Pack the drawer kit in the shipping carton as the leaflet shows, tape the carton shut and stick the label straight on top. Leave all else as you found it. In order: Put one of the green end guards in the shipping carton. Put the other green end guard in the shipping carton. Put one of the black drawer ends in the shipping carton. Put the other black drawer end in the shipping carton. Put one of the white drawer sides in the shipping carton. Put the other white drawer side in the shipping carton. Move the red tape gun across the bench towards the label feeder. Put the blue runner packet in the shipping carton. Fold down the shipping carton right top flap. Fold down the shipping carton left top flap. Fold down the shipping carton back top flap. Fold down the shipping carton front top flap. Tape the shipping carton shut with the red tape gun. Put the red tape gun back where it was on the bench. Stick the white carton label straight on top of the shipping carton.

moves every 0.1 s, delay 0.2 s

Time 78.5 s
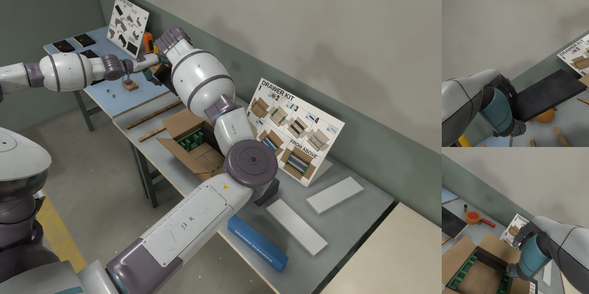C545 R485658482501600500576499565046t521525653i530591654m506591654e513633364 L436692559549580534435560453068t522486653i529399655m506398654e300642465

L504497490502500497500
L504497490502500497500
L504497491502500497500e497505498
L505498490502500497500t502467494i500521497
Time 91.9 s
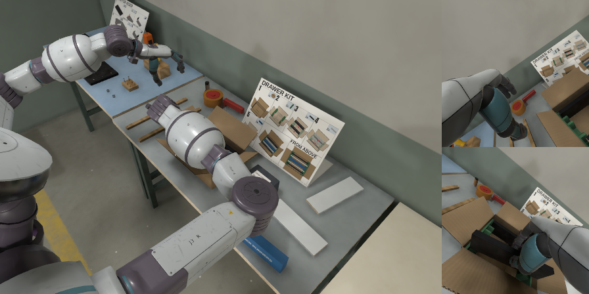C545 R472710470505600497574498567010t520543652i530573654m506574654e516661359 L448671524522597511420524445084t521494653i530390655m506390654e308652468

R500504500499503499500
R501506500499502499500
R500511500
R499511501500501499500
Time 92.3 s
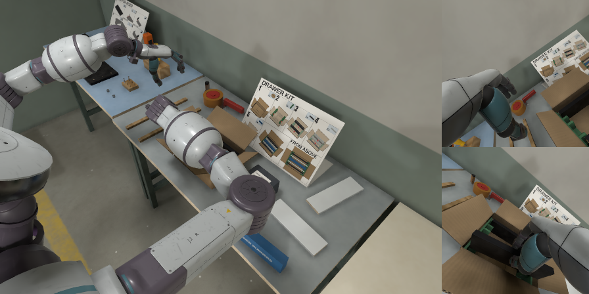C545 R472712470506600496577498564010t520543652i530573654m506574654e515661361 L448671524522597511420524445084t521494653i530390655m506390654e308652468

R496508504t504530488i500479491m500489495
R495504505500500500500
R496503503501500501500
R499503501t504529488i497481492
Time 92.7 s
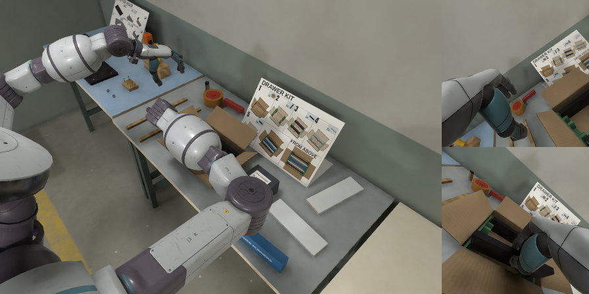C545 R472716471507600495578498563010t520543652i530573654m506574654e513663362 L448671524522597511420524445084t521494653i530390655m506390654e308652468

R501503499502500502500
hold
R502501499502500502500
R501501499
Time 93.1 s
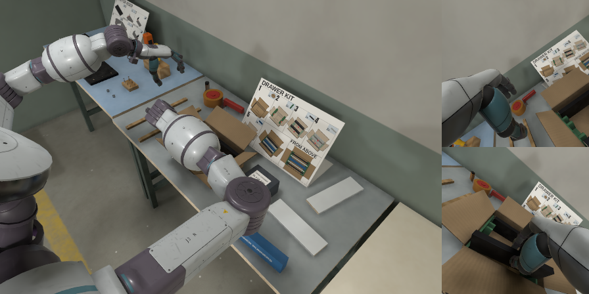C545 R471717472506600496578498563010t520543652i529573654m505574654e513665362 L448671524522597511420524445084t521494653i530390655m506390654e308652468

R501502498502500501500
R501502498502500501500
R502502498
R502502499501500502500
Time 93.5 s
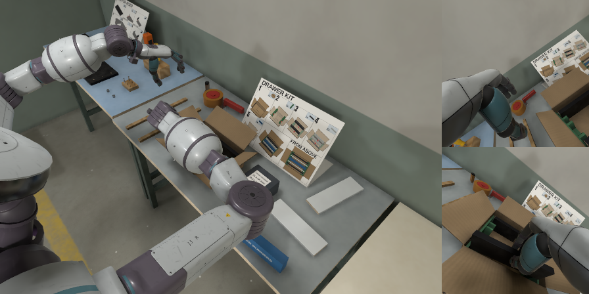C545 R472718471504600499578498563010t520543652i529573654m505574654e514666360 L448671524522597511420524445084t521494653i530390655m506390654e308652468

R501502499501500502500e503500496
R501502499502500502500
R501501499
R501502498501500501500
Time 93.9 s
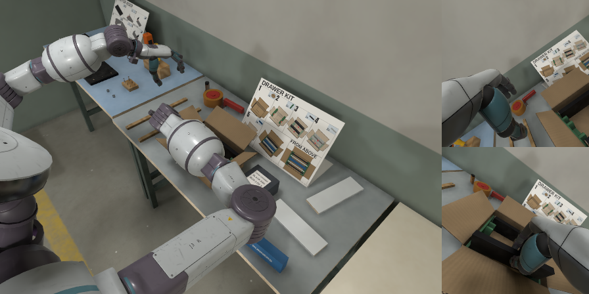C545 R472719471501600501578499563010t520543652i529573654m505574654e516668358 L448671524522597511420524445084t521494653i530390655m506390654e308652468

R501501498501500501500t506529489i500480492m501490496
R501502499501501501500 L500500500
R502504499501501501500
R502508498501500501500
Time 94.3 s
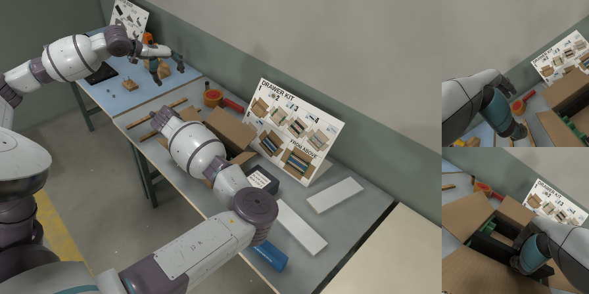C545 R472720470500600503577499563010t520543652i529573654m505574654e517668356 L448671524522597511420524445084t521494653i530390655m506390654e308651468

R502510498
R501509499t506528489i500481492
R501506499
hold
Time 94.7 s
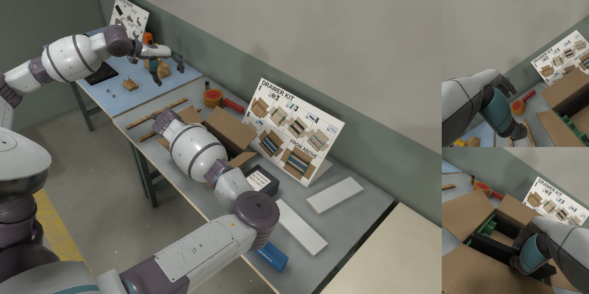C545 R473723470498600504578499563010t520543652i529573654m505574654e517670355 L447671524522597511420524445084t521494653i530390655m506390654e308651468

hold
hold
R501486500e502491501
R501471500e503483503
R499462501e503479504
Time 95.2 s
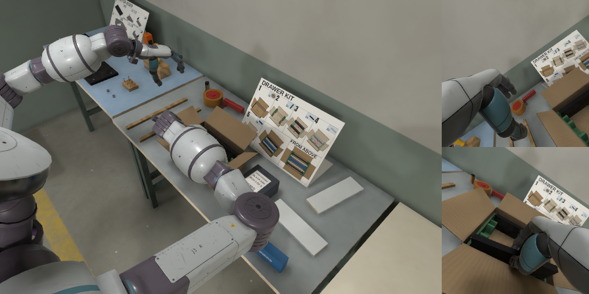C545 R473724470499600504577499563010t521543652i530573654m506574654e517671354 L447671524522597511420524445084t521494653i530390655m506390654e308652468

R498467501
R498479501
R499491501t505527490
hold
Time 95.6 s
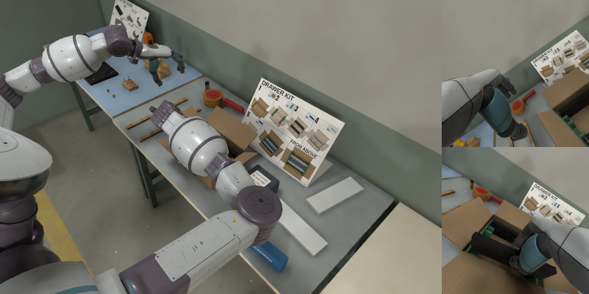C545 R473712470498600504578499563010t521543652i530573654m505574654e518665355 L448671523522597511420524445084t521494653i530390655m506390654e308652468

hold
R500499500
hold
Ri500482493
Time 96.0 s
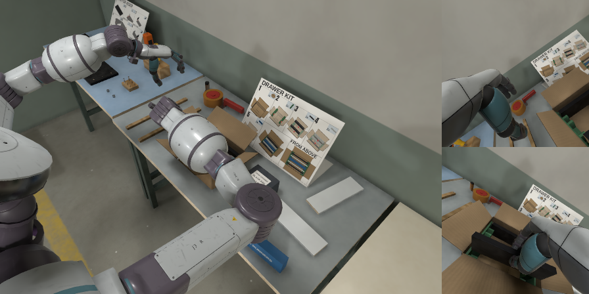C545 R473710470498600504578499563010t521543652i530573654m506574654e518664356 L448671524522597511420524445084t521494653i530390655m506390654e308652468

R500498500
hold
hold
hold
R499502499499500499500
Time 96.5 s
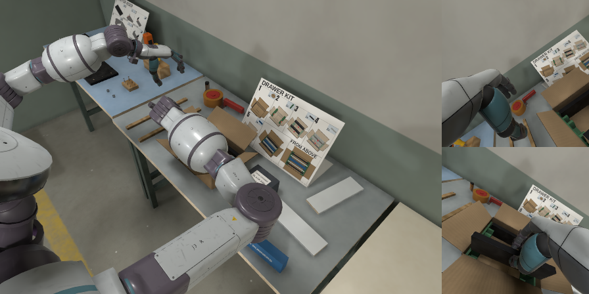C545 R473710470498600504578499563010t521543652i531572654m506574654e518663356 L448671524522597511420524445084t521494653i530390655m506390654e308652468

R499505499498501498500t505526490i498483493
R499508499498501498500
R499508499498501498500
R499511499
R499512501
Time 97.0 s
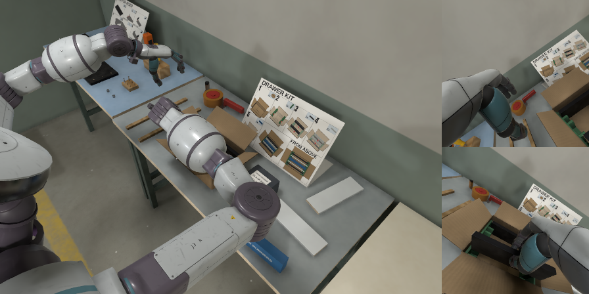C545 R472711470500600502578499562010t522543652i530573654m506574654e517664357 L448671524522597511420524445084t521494653i530390655m506390654e308652468

R498511503
R495505505
R495502504501500500500
R497502502
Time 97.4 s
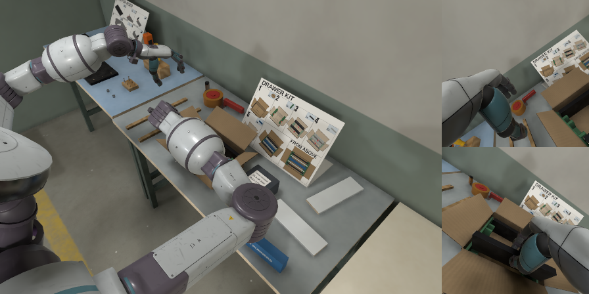C545 R472716470501600501578498562010t522543652i530573654m506574654e516666358 L448671524522597511420524445084t521494653i530390655m506390654e308652468

R500503500502500501500e503500497
R501503499502500502500
R502502498
R501502498501500502500
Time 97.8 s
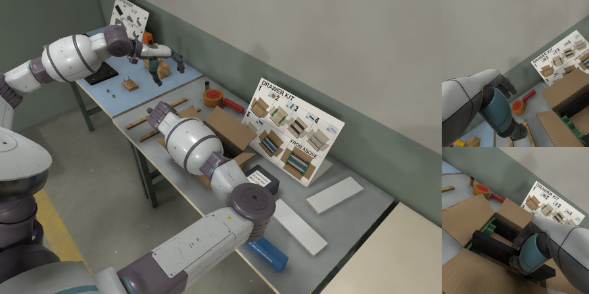C545 R471717471501600503579498562010t522543652i530573654m506574654e516667358 L448671524522597511420524445084t521494653i530390655m506390654e308652468

R501502499
R502502499502500501500
R502501499502500501500
R502502498502500502500
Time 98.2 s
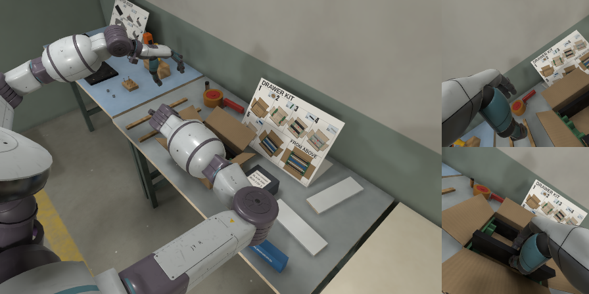C545 R471718471498600504579499562010t522543652i530573654m506573654e517668356 L448671524522597511420524445084t521494653i530390655m506390654e308652468

R501502498
R501502498501500501500
R500501499501500501500
R501501499501500501500
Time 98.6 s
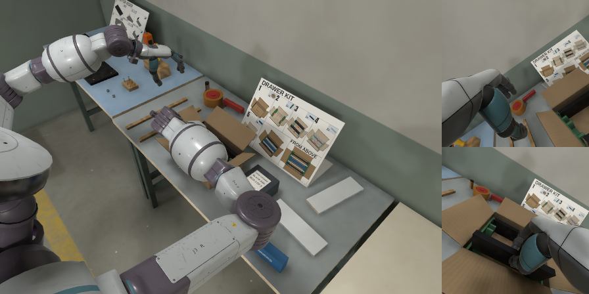C545 R472719470496600507579498562010t522543652i530573654m506573654e518669354 L448671524522597511420524445084t521494653i530390655m506390654e308652468

R501501499501500501500
R502502498502500501500
R502504498
R502507498501500501500t503526490
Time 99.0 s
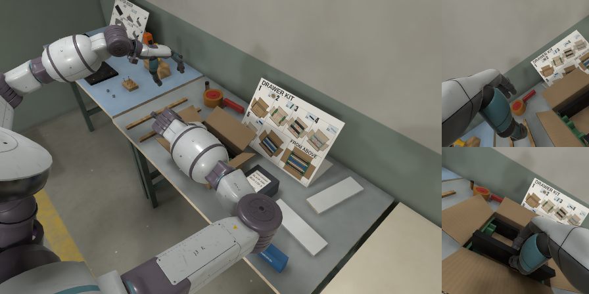C545 R472720470495599509579498562010t522543652i530573654m506573654e519671353 L448671524522597511420524445084t521494653i530390655m506390654e308652468

R501509499
R501510499
R500507500
hold
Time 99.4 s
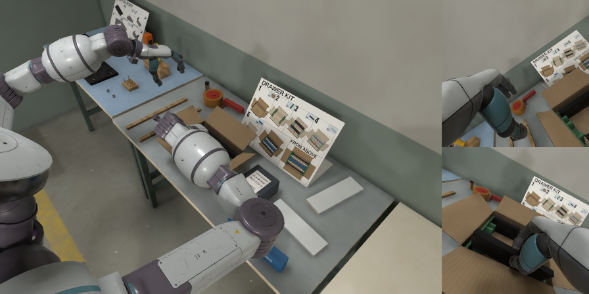C545 R473722469494599511579498562010t522543652i530573654m506573654e520673351 L448671523522597511420524445084t521494653i530390655m506390654e308652468

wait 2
R499501500
hold
R500500500500499500500
hold
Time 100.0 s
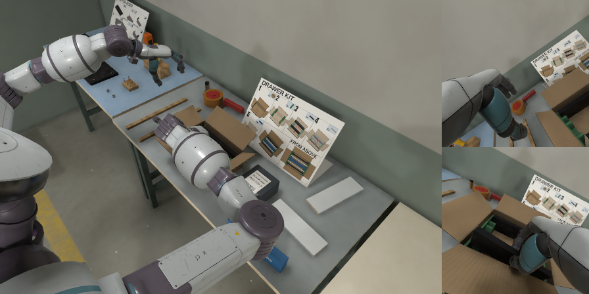C545 R473724469494599511579498562010t522543652i530573654m505573654e520674350 L448671523522597511420524445084t521494653i530390655m506390654e308652468

R499500499
R499499499500499499500
hold
hold
